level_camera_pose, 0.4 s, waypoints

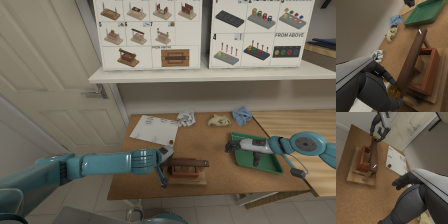R 329 494 231, 0 100 0, -81 0 58, 96, tips 15 -12 123, 21 106 124, 4 106 125. L -6 541 228, 0 100 0, -56 0 -83, 17, tips 12 -24 124, 17 -69 125, 7 -44 70. Base. Head 11 43. Camera 686, 0 68 73, 100 0 0
R582623308500600500419500558096t500500500i500500500m500500500 L498635307500600500444500417017t500500500i500500500m500500500 B500500500 E500500

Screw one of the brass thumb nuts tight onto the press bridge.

L498635307500600500444500417000t500485497i499516497
